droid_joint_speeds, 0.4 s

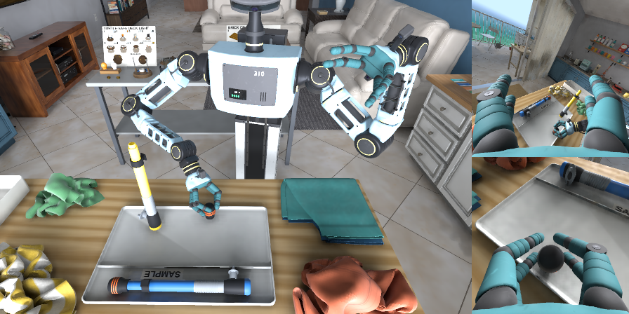R joints 36 53 -70 121 -147 37 -66, 448 -48 52, 49 58 -65, 76 -65 0, 12, tips 19 -16 128, 19 12 127, -19 26 131, -19 -26 131. L joints 33 44 38 130 -87 87 -65, 405 295 531, 79 -61 -7, -54 -74 39, 112, tips 19 66 131, 19 -66 131, -19 -66 131, -19 66 131. Torso joints 702. Base. Camera 1033 208 765, -76 -22 -61, -27 96 -1

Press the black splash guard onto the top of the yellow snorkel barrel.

[0.17, 0.15, 0.14, 0.25, 0.23, 0.24, 0.08, 0.89, 0.000, 0.000, 0.000, 0.000, 0.000, 0.000, 0.000, 0.000, 0.000, 0.000, 0.000, 0.000, 0.00, 0.00, 0.00, 0.00, 0.00, 0.00, 0.00, 0.00, 0.000, 0.000, 0.000, 0.000, 0.000, 0.000, 0.000, 0.000, 0.000, 0.000, 0.000, 0.000, 0.000, 0.000, 0.000, 0.000]
